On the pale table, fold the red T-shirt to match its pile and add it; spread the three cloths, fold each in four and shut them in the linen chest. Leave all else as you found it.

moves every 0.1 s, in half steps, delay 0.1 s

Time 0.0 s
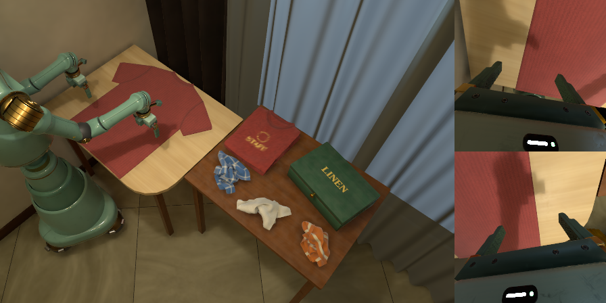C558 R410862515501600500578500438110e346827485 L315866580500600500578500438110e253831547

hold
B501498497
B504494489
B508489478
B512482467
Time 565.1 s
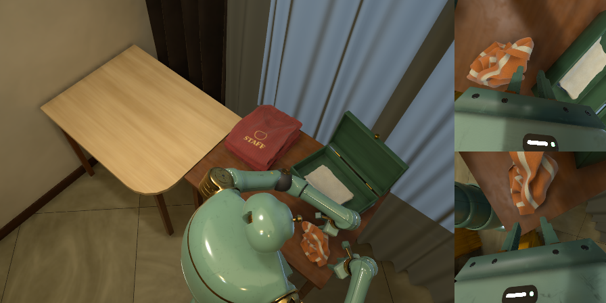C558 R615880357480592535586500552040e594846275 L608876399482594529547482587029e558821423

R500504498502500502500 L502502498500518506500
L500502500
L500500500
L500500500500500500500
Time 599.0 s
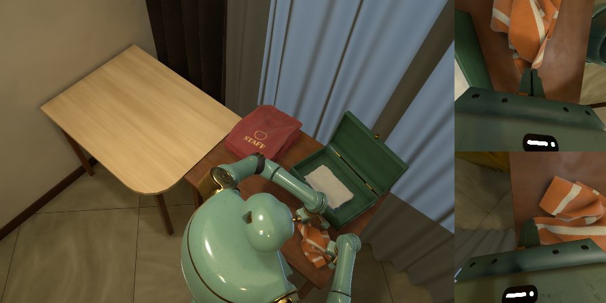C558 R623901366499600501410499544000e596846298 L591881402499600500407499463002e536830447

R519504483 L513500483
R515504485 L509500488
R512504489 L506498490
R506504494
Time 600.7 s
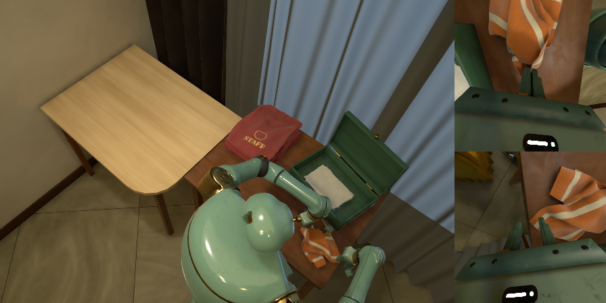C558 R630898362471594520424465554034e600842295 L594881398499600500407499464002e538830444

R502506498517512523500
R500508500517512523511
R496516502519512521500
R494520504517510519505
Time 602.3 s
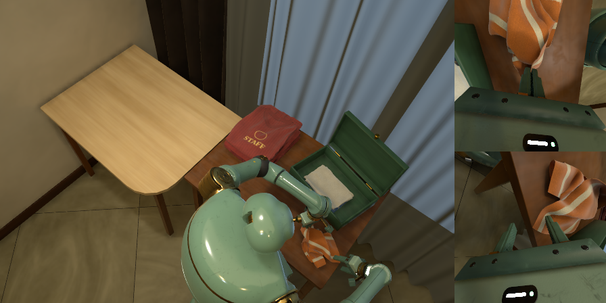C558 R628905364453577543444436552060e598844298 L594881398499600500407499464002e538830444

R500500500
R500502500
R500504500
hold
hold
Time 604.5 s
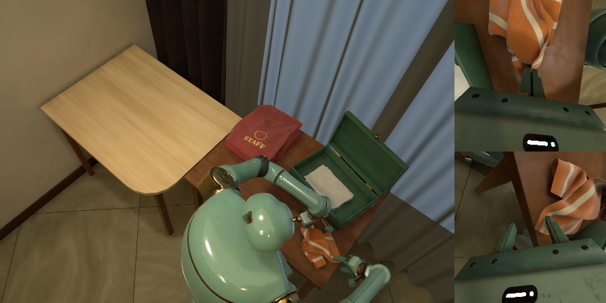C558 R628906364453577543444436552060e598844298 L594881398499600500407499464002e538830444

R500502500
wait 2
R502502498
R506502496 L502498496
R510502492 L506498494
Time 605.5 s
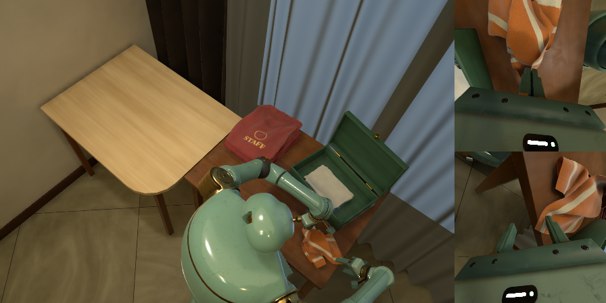C558 R631906362452577543444436552061e600842299 L595881396499600500407499464002e540830443

R508502492 L504500496
hold
L500500498
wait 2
R498500500500500498492
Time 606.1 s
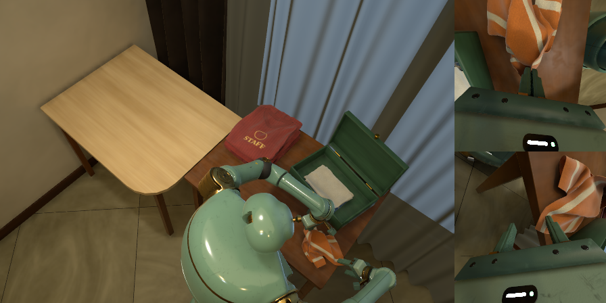C558 R633906361453577543444436552061e601841299 L596881396499600500407499464002e541830442

R496496502500500498476
R494496502498502500500
R490500502498502500486 L502500500
R488496507
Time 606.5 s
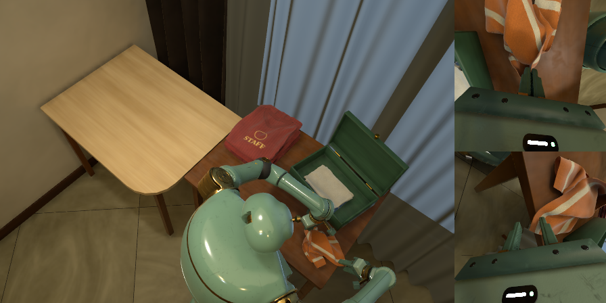C558 R632903362453576545445435552027e600842298 L596881395499600500407499464002e541830442

R488500505498502498490
R490498504
R492500500498500500494
R496498500
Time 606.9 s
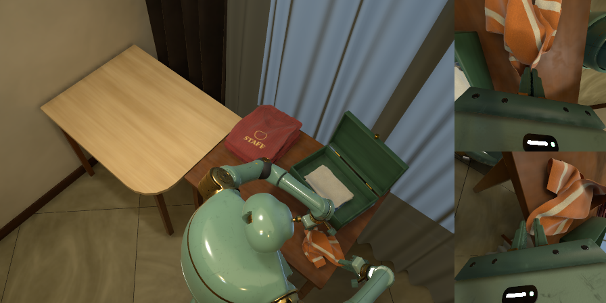C558 R630902363453576545445435552010e599843296 L596881395499600500407499464002e541830442

R500498498500500500495
R502496496502500500495
R502504492500500502500
R502504494
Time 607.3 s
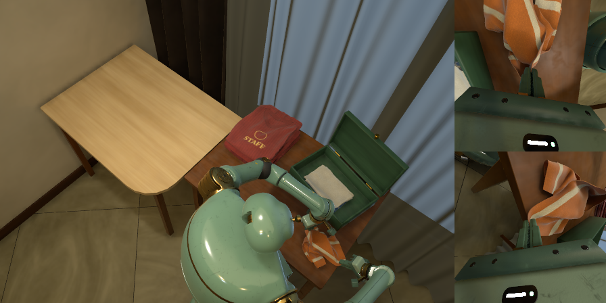C558 R630901363453575546445434552002e599843296 L596881396499600500407499464002e541830442

R502504494
hold
hold
hold
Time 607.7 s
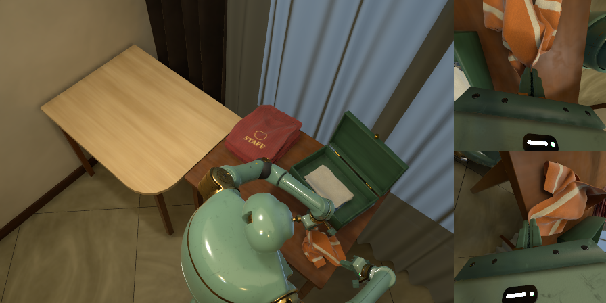C558 R631901362452574546446433551002e599843296 L596881396499600500407499464002e541830442

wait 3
R500502498
R498496498494504498500 L500498500
R496486498490510498500 L500494502
R490468498484516497500 L498488504500500498500
R484456501480522497500 L494484504
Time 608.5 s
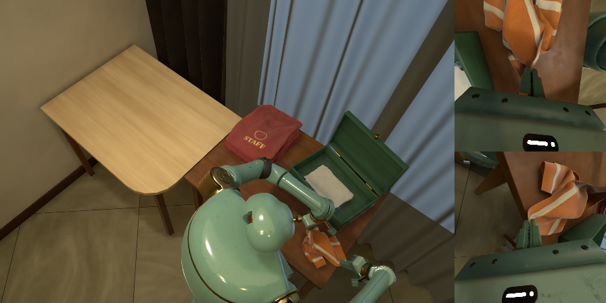C558 R630898362455577545448437558002e599844294 L596880396499600500407499464002e541830442

R484458501480526501500 L494482506
R488464501482530505500 L496484508500498500500
R492468500482530505500 L498484508498496500500
R494470498482530505500 L498484508
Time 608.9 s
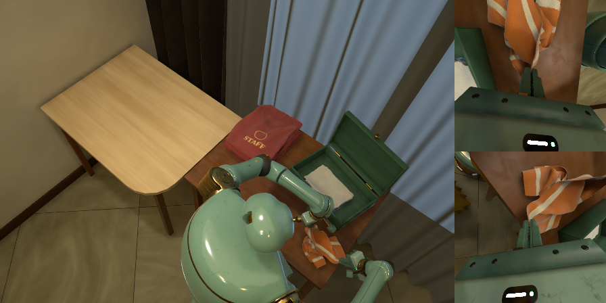C558 R627890362464583541462446576002e598844286 L595876397500600500407500463002e541828444

R494474498484528505500 L496486508498498498500
R496474498484530505500 L498486508498498498500
R496474498484530505500 L498486510
R494474498482530507500e508492496 L498484510498498500500
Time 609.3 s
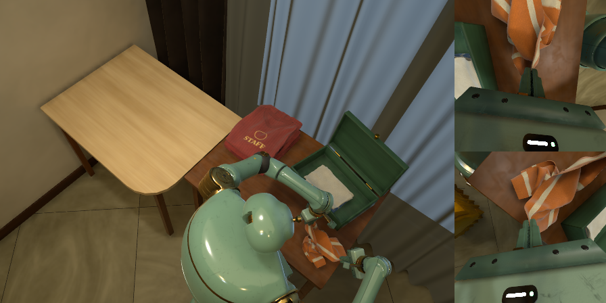C558 R626884362471588538485457589002e600842282 L595873400501600498408500461002e540826447

R492472498484530507500 L498482510
R492470498484530507500 L498482510498498498500
R492470498486530505500 L496482510498498498500
R490472498488532505500 L498480508498498498500
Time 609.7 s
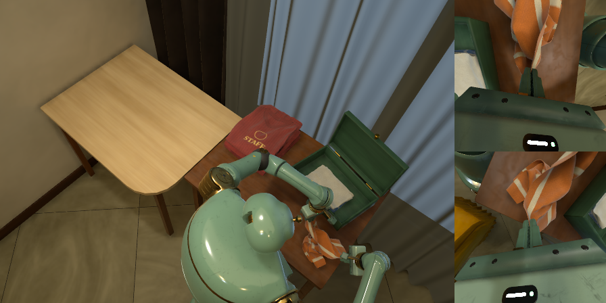C558 R624878362475591534508467594002e603839281 L595869402502600496408500460002e539824450

R490470498488532507500 L498480510498498498500e494496508
R490468496488532507500 L498478510496496500500
R488470499488532507500 L498478510
R490468498488532507500 L500478510498498498500
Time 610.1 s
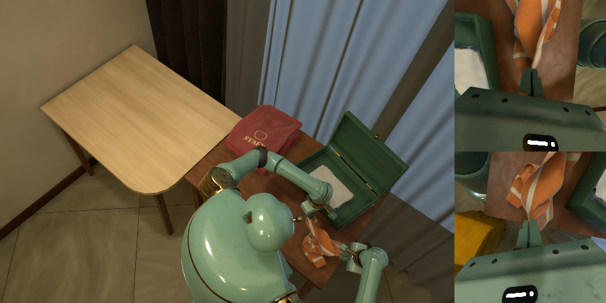C558 R622871361480593531532476592002e606836279 L594864404502600494409500458002e538822452

R492468498488532507500 L498478510498498498500
R492466498488532505500 L498476510498498498500
R492464498488532507500 L498474510498498498500
R494464498490532508500 L500474510496498498500
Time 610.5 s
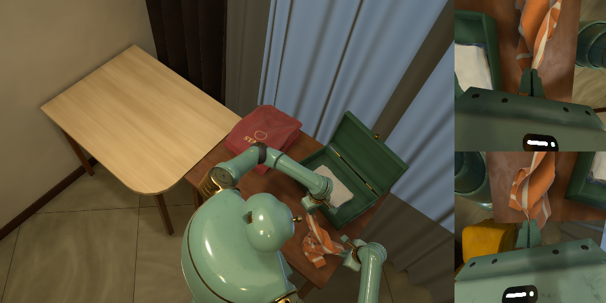C558 R620864361483595528554485583002e610830278 L594860406504600493410501457002e537819455

R496464500492532508500 L500472510
R496462502494532508500e514480501 L500470510498498500500
R496460500494532508500 L498470508498498500500
R494460500494532508500 L498468508496498498500
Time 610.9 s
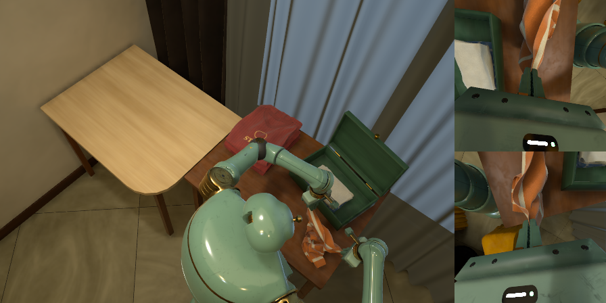C558 R620856361484595527574493567002e614825278 L594853408505599490410500456002e537815457

R496460500494532508500 L498466510
R498460500494532508500 L498468510496498498500
R498466500496526506500 L500474506
R498476500496518504500 L500482504
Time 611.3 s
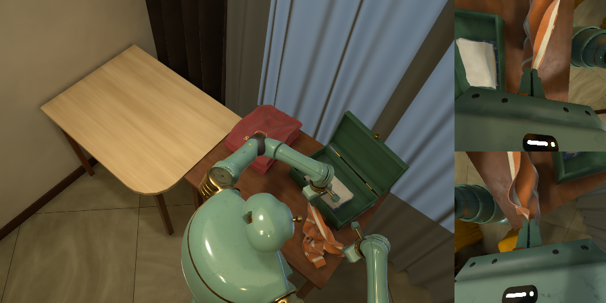C558 R619848361486595527587499549002e617818278 L594847410506599488411500455002e536811460

R498488500 L500490502
hold
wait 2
R500498500 L498498500
R500492500e500488498 L498492500e498490500
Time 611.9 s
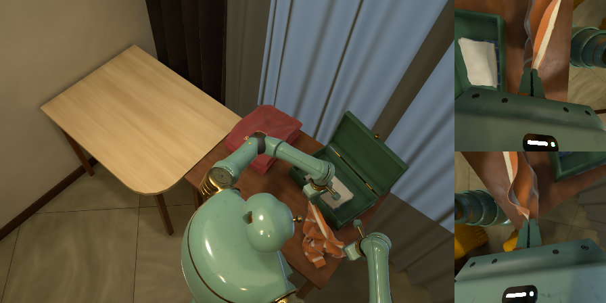C558 R619846361486595527589500546002e618817278 L595846410506599488411500455002e536810460

R500482500e502470494 L500482500e496470502
R498472498e502456492 L500474500e496454504
R498466498e500448492 L498466498e494444504
R498458500e500440492 L498456498e494438502
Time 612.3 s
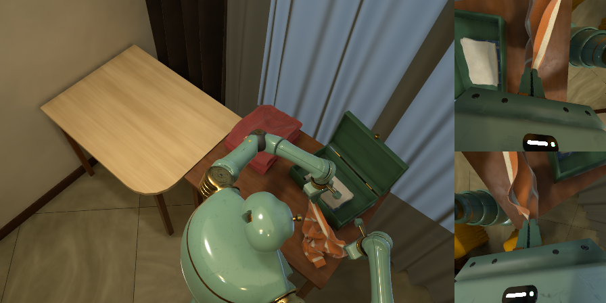C558 R619842361486595527589500546002e618808277 L594841410506599488411500455002e535801461

R498450500e500436494 L498448500e494434502
R500446498e500436494 L498446500e496434502
R500452500e498444496 L500452500e496442500
R500456500e496450496 L500458500e494448498
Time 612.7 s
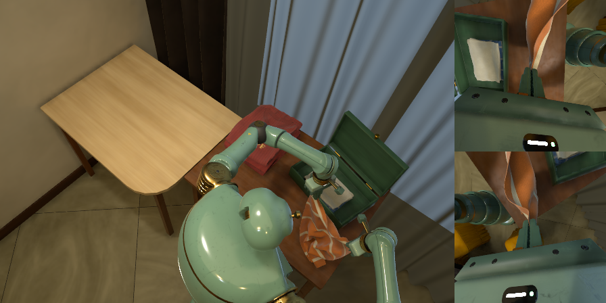C558 R619833361486595527589501546002e618798277 L594832410506599488411500455002e535790461

R498460500e496452496 L500460500e494452498
R500460500502502498500e496454496 L500460500500500498500e494452498
R500460500e496454496 L498460500e496452498
R498460500500500500500e496454500 L498460500e496454498
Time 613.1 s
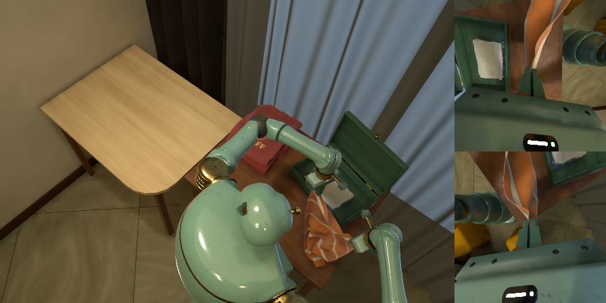C558 R619824361486595527589500545002e618787276 L594823410506599488411500455002e534779460

R498458500e498452500 L500458500e498452496
R498458500e498452500 L500458500e498452496
R500462498e496456498 L498462500e498456496
R500460498e496454500 L498460498e498454496
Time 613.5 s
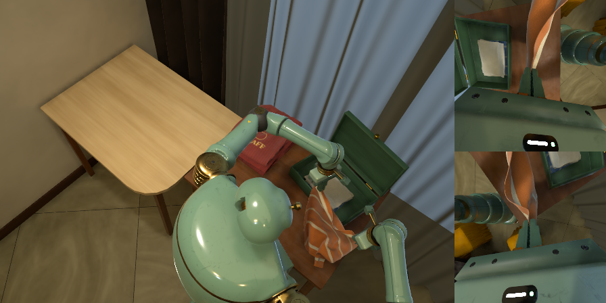C558 R619815361486595527589500545002e617777276 L594814411507599488411500455002e533768460

R498456500e498452500 L498456498e498450496
R498454500e498450500 L500456500e498450498
R500456500e498452500 L500456500e498452498
R500458500e498452500 L500456500e500452498
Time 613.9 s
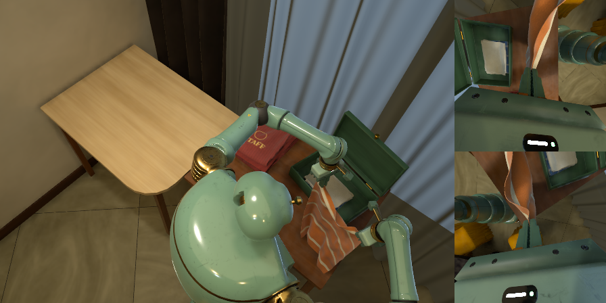C558 R619806361486595527589500545002e616766276 L594805410507599488411500455002e532758459

R498460500e498454500 L498460500e500454498
R500460500e498454500 L498460500e500454498
R500460500e498454500 L500460500e500454498
R500456498e500452500 L500456500e500450498
